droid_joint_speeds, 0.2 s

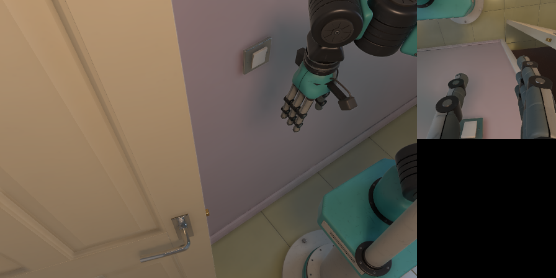R joints -54 -2 85 0 97 -35, 204 256 1312, 0 0 -100, 0 100 0, 56, tips 0 -30 131, 19 41 131, 0 41 131, -19 41 131. Camera -102 629 1911, 49 -24 -84, -51 -86 -5

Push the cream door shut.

[0.00, 0.00, 0.00, 0.00, 0.00, 0.00, 1.00, 0.000, 0.113, -0.065, 0.000, -0.060, -0.005, 0.000, -0.060, -0.005, 0.000, -0.060, -0.005]
